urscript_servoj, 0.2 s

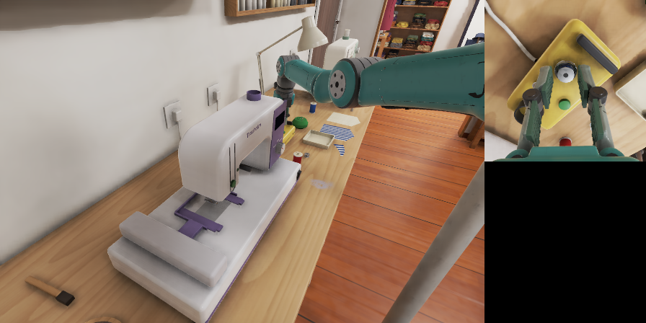R joints 47 65 23 0 -80 0, 881 -618 82, 9 -10 -99, -73 -68 0, 30. Camera 532 324 538, 41 -73 -55, -87 -49 1
servoj([0.8160, 1.1352, 0.4024, -0.0033, -1.3958, 0.0028])
rq_move(176)

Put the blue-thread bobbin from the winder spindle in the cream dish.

servoj([0.8170, 1.1348, 0.3984, -0.0031, -1.3918, 0.0017])
